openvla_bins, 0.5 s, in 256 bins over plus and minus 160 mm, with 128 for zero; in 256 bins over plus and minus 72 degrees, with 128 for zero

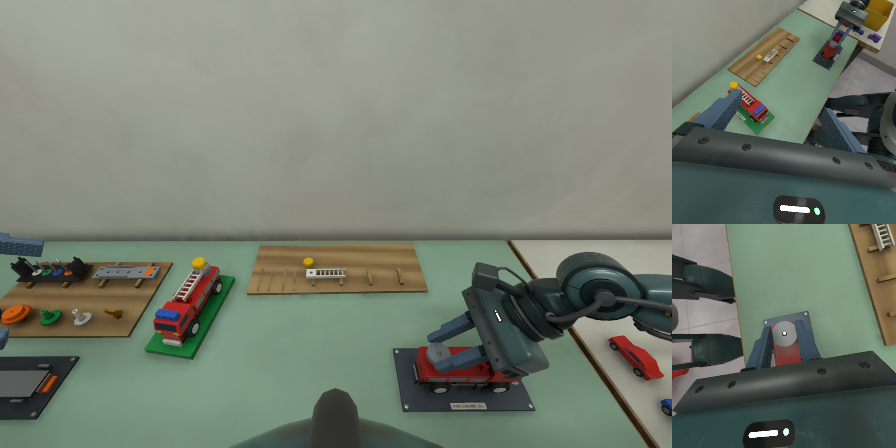R 157 190 411, -62 59 51, 0 -66 75, 31. L -335 65 283, 73 19 66, 43 63 -65, 110. Base. Head 0 40. Camera 510, 0 -77 -64

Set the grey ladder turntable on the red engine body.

128 136 134 128 128 128 49 128 128 128 128 128 128 255 128 128 128 128 128
